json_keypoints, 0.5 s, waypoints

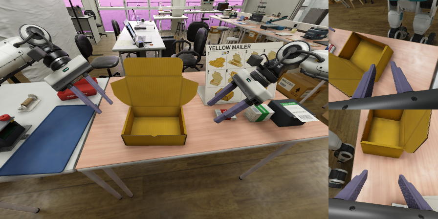R 487 -199 909, 1 57 -82, 100 1 2, 82. L 473 221 947, -27 -58 -77, -60 72 -34, 40. Base. Head 0 44. Camera 152 0 1240, 72 0 -70, 0 -100 0
{"right": {"points": [485.9, -267.6, 1007.3, 435.9, -199.5, 907.8, 538.3, -199.0, 909.4]}, "left": {"points": [504.6, 291.6, 1039.1, 454.6, 242.9, 937.0, 490.5, 199.9, 957.3]}, "base": [0.0, 0.0, 0.000], "head": [0.002, 0.770]}

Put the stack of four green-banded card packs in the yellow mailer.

{"right": {"points": [538.2, -400.5, 1020.0, 485.0, -386.6, 901.7, 586.9, -377.3, 901.2]}, "left": {"points": [518.7, 353.4, 1013.6, 470.6, 256.1, 954.3, 524.4, 237.2, 971.7]}, "base": [0.1, -0.1, 0.000]}
